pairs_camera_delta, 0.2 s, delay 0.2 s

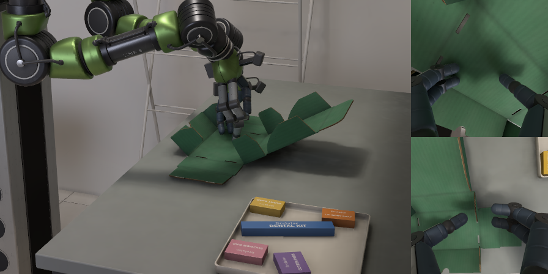R 84 -41 1392, 34 91 23, -34 35 -88, 34, tips 0 -26 130, 12 25 131, -12 25 131. L 60 -3 1583, 0 95 32, 24 32 -92, 62, tips 0 40 139, 12 -39 140, -12 -39 140. Base. Camera 558, 2 -94 -35

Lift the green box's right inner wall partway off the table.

R: position x=-78 y=+59 z=-35 rotation rx=+9.5 ry=-5.6 rz=+12.5 grip=+1 thumb thumb_x=+0 thumb_y=+0 thumb_z=+0 index index_x=+0 index_y=+0 index_z=+0 middle middle_x=+0 middle_y=+0 middle_z=+0 | L: position x=-1 y=+10 z=+3 rotation rx=-1.3 ry=+0.3 rz=-0.2 grip=-1 thumb thumb_x=+0 thumb_y=+0 thumb_z=+0 index index_x=+0 index_y=+1 index_z=+1 middle middle_x=+0 middle_y=+1 middle_z=+3 | base forward=+0 left=+0 turn_left=+0.0
